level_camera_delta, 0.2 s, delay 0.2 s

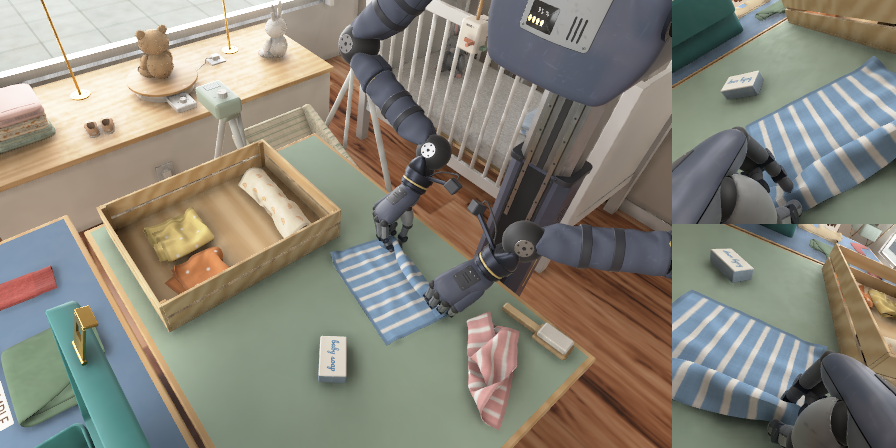R 157 786 686, 12 97 -21, -92 3 -40, 0, tips 15 37 124, 16 55 124, 6 44 69, -10 41 61, -22 40 55. L 230 787 547, -10 97 23, 88 -3 47, 3, tips 15 -32 123, 16 -56 124, 7 -44 68, -10 -41 60, -21 -40 54. Base. Camera 1604, 2 72 69, 100 -3 0

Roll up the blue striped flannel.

R495495497510499478500t500502499i500498499m500500500r500500500l501500501 L495495497511501478499t500500500i500500500m500500500r499500499l500500500 B500500500
